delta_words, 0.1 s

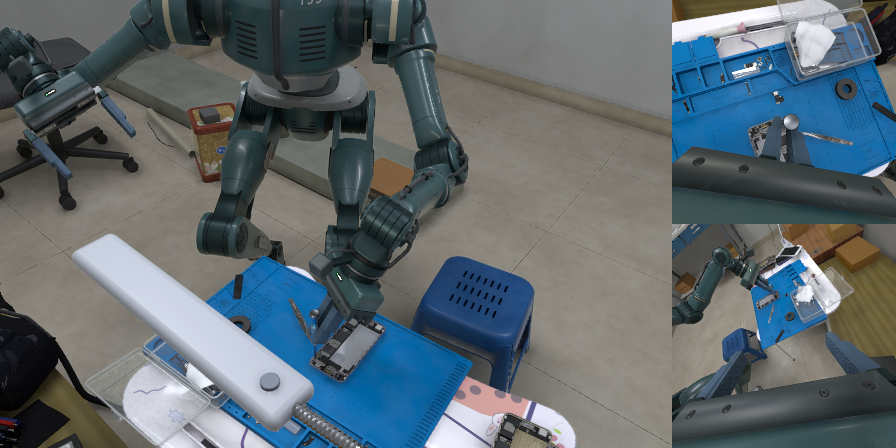R -378 440 753, 67 60 -43, -67 24 -70, 110. L -15 632 542, -45 87 -20, -40 0 92, 9. Camera 1196, 1 61 79, 100 -2 0

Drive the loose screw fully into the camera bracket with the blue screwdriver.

L near 1 cw 12 close 9
